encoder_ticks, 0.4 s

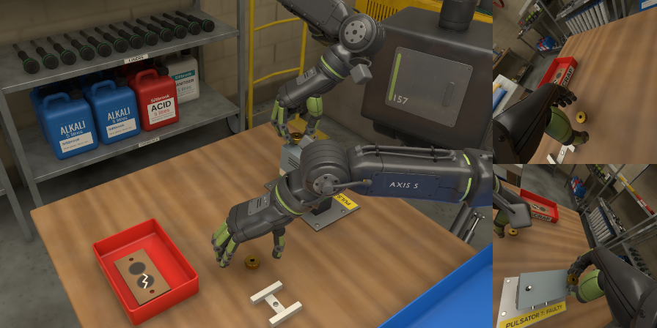R joints 132 26 -108 121 -83 100 -46, 391 -129 938, 0 1 -100, 65 -76 0, 17, tips 14 28 124, 24 58 125, 6 61 126, -10 43 56, -22 42 51. L joints 91 8 -87 59 92 -57 -4, 605 -60 837, -1 1 -100, -59 81 1, 69, tips 15 -5 124, 21 -89 126, 4 -89 126, -13 -89 122, -28 -91 109. Torso joints 248. Base. Camera 1013 279 1416, -61 -52 -60, -65 76 0
3552,2349,817,3422,1109,3188,1527,17,14,28,124,24,58,125,6,61,126,-10,43,56,-22,42,51,3088,2145,1056,2723,3096,1400,2004,69,15,-5,124,21,-89,126,4,-89,126,-13,-89,122,-28,-91,109,248,0,0,2048

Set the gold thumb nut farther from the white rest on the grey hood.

3550,2348,818,3421,1110,3189,1527,2,16,45,119,23,51,123,6,52,122,-11,42,56,-21,41,52,3088,2145,1056,2723,3096,1400,2004,84,15,5,124,23,-100,126,5,-98,126,-13,-64,113,-25,-72,111,248,0,0,2048
